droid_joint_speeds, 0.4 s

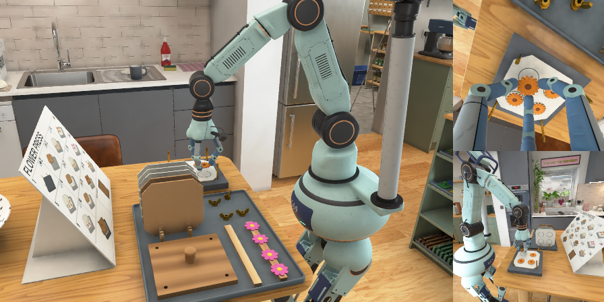R joints 10 10 116 1 47 -10, 397 -69 1019, -1 0 -100, 100 0 -1, 32, tips 0 -28 146, 23 13 146, -15 9 146. Torso joints 287. Base. Camera 654 996 1545, -28 -87 -40, -96 29 2

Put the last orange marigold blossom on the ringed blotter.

[0.00, 0.08, 0.04, 0.00, -0.13, 0.00, 0.87, 0.000, -0.019, 0.005, 0.022, 0.018, 0.009, -0.017, 0.011, 0.007, 0.000, 0.000, 0.000, 0.000]
